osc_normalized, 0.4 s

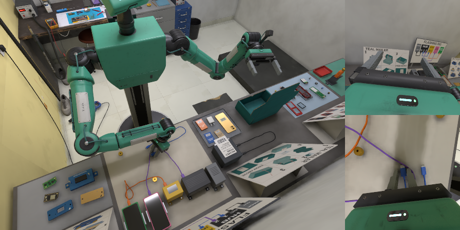R 469 -29 837, 16 -44 -88, -93 -36 1, 24. L 464 521 1275, 97 -21 -13, -20 -98 7, 110. Base. Camera 892 -94 1816, -53 22 -82, 35 94 2

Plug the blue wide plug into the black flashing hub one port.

[-0.009, -0.008, 0.018, 0.000, 0.000, 0.000, 0.56, 0.002, 0.001, -0.001, 0.000, 0.000, 0.000, -1.00, 0.000, 0.000, 0.000]
